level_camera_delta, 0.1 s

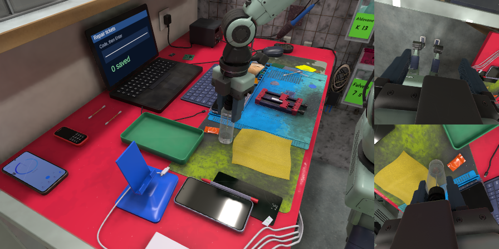R 103 422 554, 0 100 0, -67 0 75, 38. L 340 261 -14, 0 100 0, -88 0 47, 94. Camera 522, -1 64 77, 100 2 0

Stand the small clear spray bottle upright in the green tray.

R500500500500500500490
